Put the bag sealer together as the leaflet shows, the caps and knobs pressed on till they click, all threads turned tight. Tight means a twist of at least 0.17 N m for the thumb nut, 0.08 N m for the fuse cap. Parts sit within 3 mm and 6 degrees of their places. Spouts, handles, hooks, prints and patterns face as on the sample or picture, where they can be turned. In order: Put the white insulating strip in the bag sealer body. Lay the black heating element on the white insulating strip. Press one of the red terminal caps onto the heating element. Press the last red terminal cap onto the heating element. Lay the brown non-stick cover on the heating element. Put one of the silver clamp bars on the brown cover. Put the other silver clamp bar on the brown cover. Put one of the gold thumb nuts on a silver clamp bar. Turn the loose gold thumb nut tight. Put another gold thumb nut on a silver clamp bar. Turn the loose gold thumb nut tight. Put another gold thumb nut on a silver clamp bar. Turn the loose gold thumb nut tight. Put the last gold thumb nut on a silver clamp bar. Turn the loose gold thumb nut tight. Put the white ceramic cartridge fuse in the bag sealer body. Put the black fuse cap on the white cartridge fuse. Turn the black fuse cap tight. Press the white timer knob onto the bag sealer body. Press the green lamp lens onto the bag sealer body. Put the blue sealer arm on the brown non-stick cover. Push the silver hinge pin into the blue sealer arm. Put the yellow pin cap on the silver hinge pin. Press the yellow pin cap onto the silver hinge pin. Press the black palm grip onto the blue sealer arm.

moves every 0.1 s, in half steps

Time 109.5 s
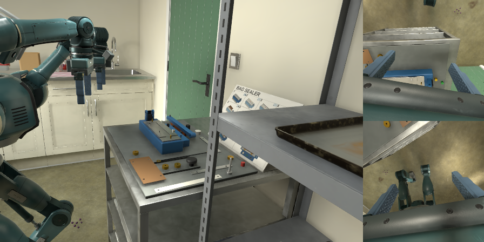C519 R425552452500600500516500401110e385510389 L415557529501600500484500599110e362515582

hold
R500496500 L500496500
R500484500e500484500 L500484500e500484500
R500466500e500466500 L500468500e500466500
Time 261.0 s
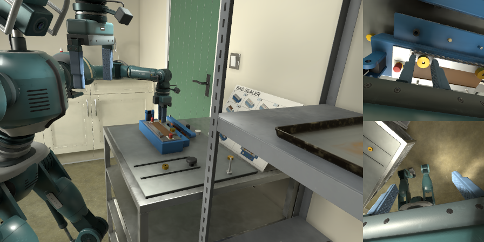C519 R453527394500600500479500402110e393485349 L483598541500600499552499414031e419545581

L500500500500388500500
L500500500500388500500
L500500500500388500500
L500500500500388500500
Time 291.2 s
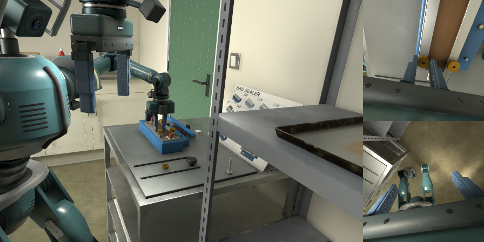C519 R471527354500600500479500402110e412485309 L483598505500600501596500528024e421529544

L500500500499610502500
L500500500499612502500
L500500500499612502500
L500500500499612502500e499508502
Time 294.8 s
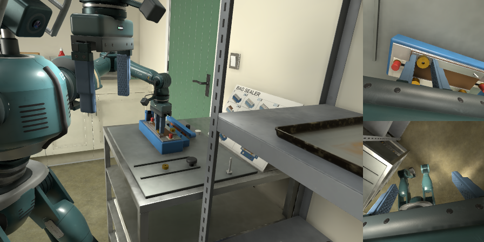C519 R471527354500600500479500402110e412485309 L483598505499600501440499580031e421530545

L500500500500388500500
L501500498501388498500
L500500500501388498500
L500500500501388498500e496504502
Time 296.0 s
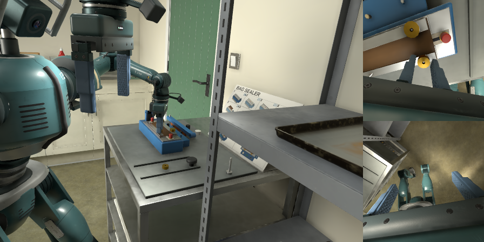C519 R471527354500600500479500402110e412485309 L483598505500600500501500400031e420529545

L500500500501388498500e500504500
L500500500501388498500
L500500500501388498500
L500500500501388498500
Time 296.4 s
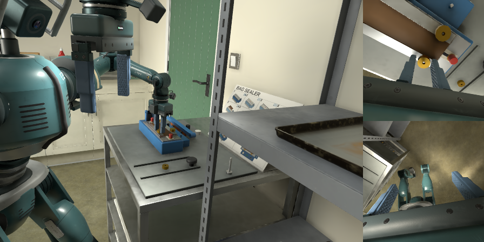C519 R471527354500600500479500402110e412485309 L483598505500600501575500434031e420529545

L500500500501388498500
L500500500501388498500
L500500500501388498500
L500500500501388498500
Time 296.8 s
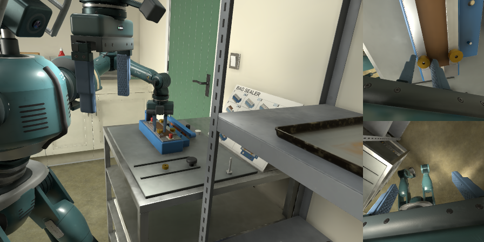C519 R471527354500600500479500402110e412485309 L483598505500600501599500511031e420529544

L500500500500390500500e502510501
L500500500500412500500
L502500501500440500488
L500502500502490501500
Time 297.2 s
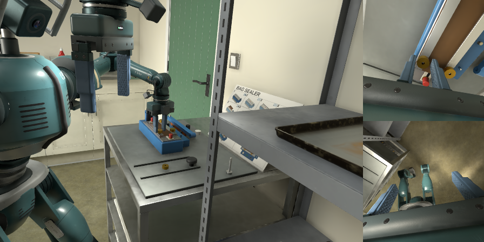C519 R471527354500600500479500402110e412485309 L483598505499600501579500562026e420530545

L500500500500536500500
L500500500500576500500
L500500500499602502500
L500500500499610502492
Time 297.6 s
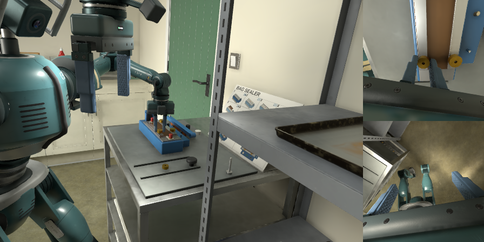C519 R471527354500600500479500402110e412485309 L483598505500600501600500507024e421530545

L500500500499612502500
L500500500499612502500
L500500500499612502500
L498500499499612502500
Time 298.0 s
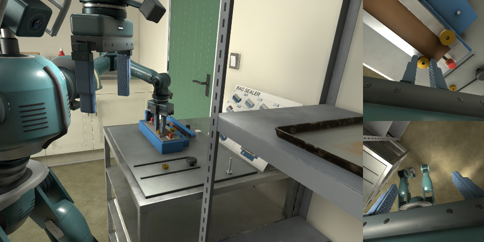C519 R471527354500600500479500402110e412485309 L483598505500600501572500431024e420529545

L498500499499612502500
L498500499497614503500
L498500499499612504500e500510503
L497500500499612502500
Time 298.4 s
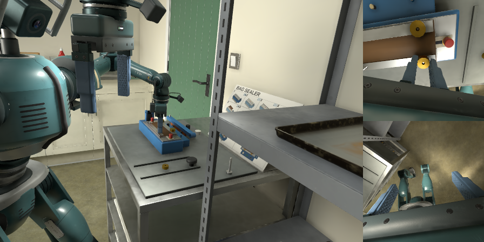C519 R472527354500600500479500402110e412485309 L483598505500600500498500400024e420530545

L497500500499612502500
L497500500499612502500
L499500502497612503500
L499500502497612503500
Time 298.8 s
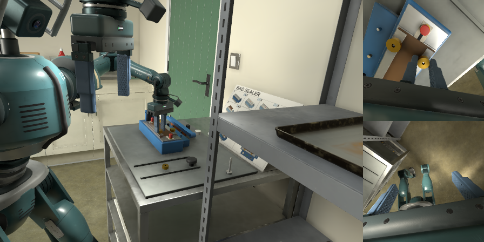C519 R471527354500600500479500402110e412485309 L483598505500600500424500435024e420530545

L499500502500612503500
L499500502500612503500
L499500502499612502500
L499500502497612503500
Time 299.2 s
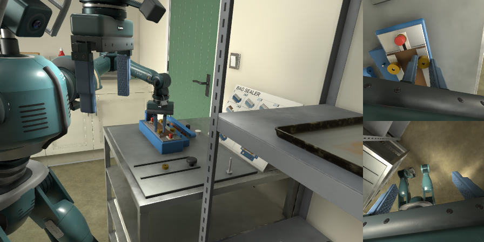C519 R471527354500600500479500402110e412485309 L483598505500600500401500513024e420530545

L499500502499614504500
L500500503500612503500e500510503
L500500503500612503500
L500500503499612502500
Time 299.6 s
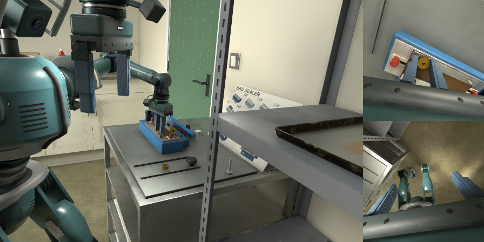C519 R471527354500600500479500402110e412485309 L483598505499600500443499582024e421531545

L500500503499612502500
L502500501500612500500
L502500501500608500500
L502500501499588502500
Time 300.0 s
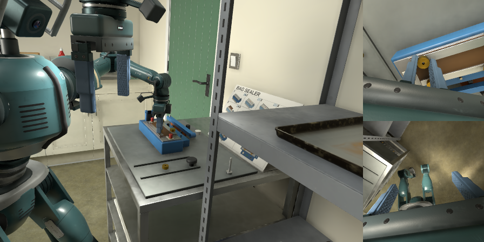C519 R471527354500600500479500402110e412485309 L483598505499600501519499598024e421531545

L502500501499566502500
L502500501500534500500
L502500501500512500504
hold
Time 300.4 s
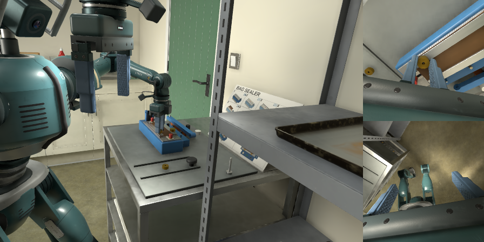C519 R471527354500600500479500402110e412485309 L483598505499600501541499591024e421531545

hold
hold
hold
L500500500500476500510
L500500500501448498507
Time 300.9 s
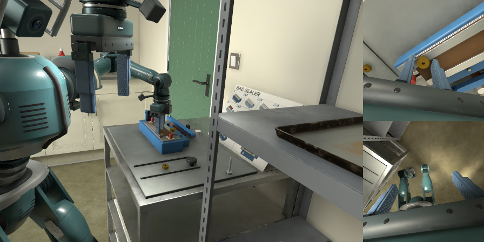C519 R471527354500600500479500402110e412485309 L483598505499600501530499595034e421531545

L500500500501420498500
L500500500501400498500
L500500500501392498500e499506502
L500500500501388498500
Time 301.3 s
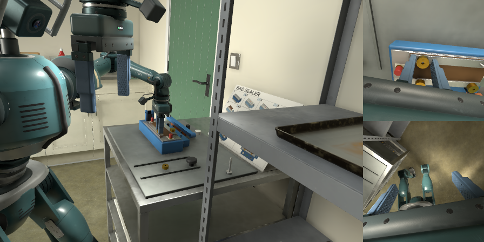C519 R471527354500600500479500402110e412485309 L483598505499600501458498591031e421531545

L501500498501386498500
L500500500501388498500
L500500500501388498500
L500500500501388498500
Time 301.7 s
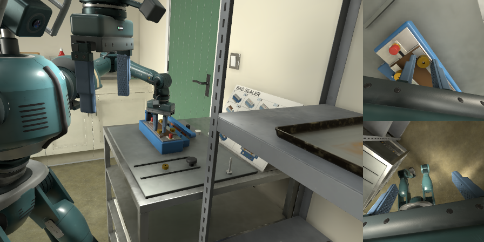C519 R471527354500600500479500402110e412484309 L483598505498600500404498529031e421530545

L500500500501388498500
L500500500501390498500
L500500500501388498500
L500500500501386498500
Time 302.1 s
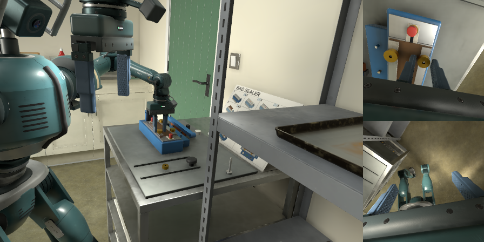C519 R471527354500600500479500402110e412485309 L483598505499600500414499449031e421530545

L500500500501388498500e496506502
L500500500501388498500
L501500498501388498500
L500500500501390498500
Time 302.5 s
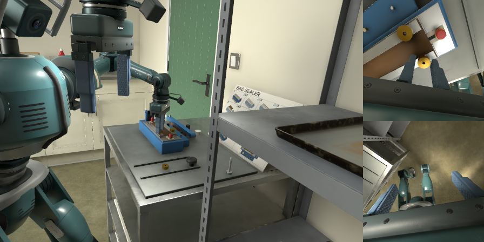C519 R471527354500600500479500402110e412485309 L483598505500600500480500402031e420530545

L500500500501390498500
L500500500501388498500
L500500500503388500500
L500500500501388498500
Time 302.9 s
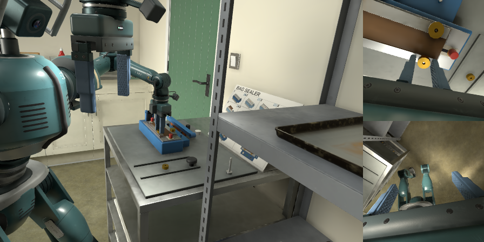C519 R471527354500600500479500402110e412485309 L483598505500600501559501420031e420529545

L500500500501388498500
L500500500501388498500
L500500500500388500500
L500500500501388498500e503508500
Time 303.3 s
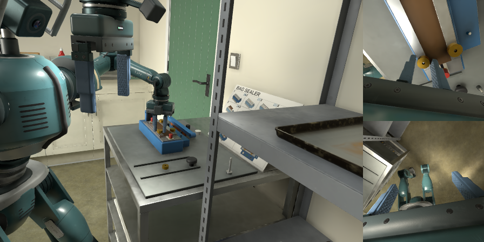C519 R471527354500600500479500402110e412485309 L483598505500600501599500490031e421529544

L500500500501388498500
L500500500501392498500
L500500500500412500500
L500500500500440500469
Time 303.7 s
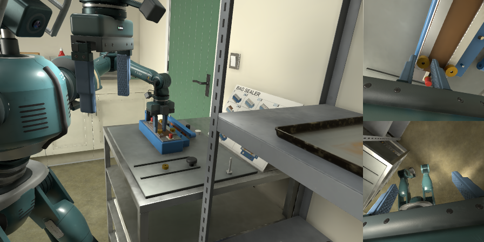C519 R471527354500600500479500402110e412485309 L483598505500600501582500557030e421530545

L500500500500488500500
L500500500500536500500
L500500500500576500500
L500500500499600502500
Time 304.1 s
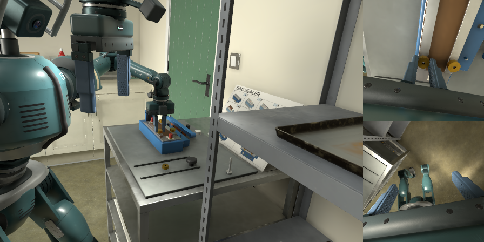C519 R471527354500600500479500402110e412485309 L483598505500600501596500527022e421529544

L500500500499608502500
L500500500499610502500
L500500500499612502500
L500500500499612502500e499510502
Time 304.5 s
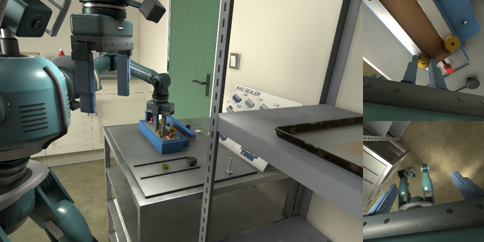C519 R471527354500600500479500402110e412485309 L483598505501600501586500448022e420529544

L500500500497610503500
L500500500499612504500
L500500500500612503500
L500500500499610502500
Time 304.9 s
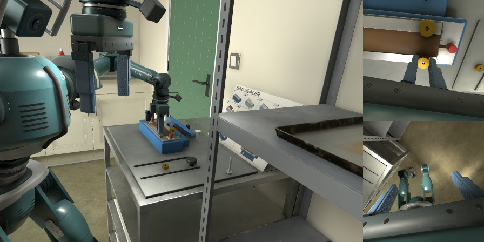C519 R471527354500600500479500402110e412485309 L483598505500600500520500402022e420530545

L499500502499610502500
L499500502499610502500
L499500502499612502500
L499500502499612502500
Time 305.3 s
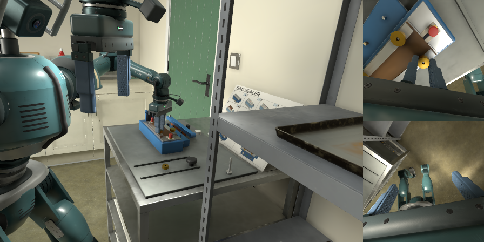C519 R471527354500600500479500402110e412485309 L483598505500600500441500419022e420530545

L499500502499610502500
L499500502499608502500
L500500500499592502500
L500500500499568502500
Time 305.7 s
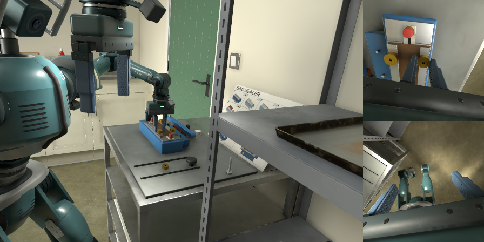C519 R471527354500600500479500402110e412485309 L483598505499600500403499475024e420530545

L500500500499540502500
hold
hold
hold
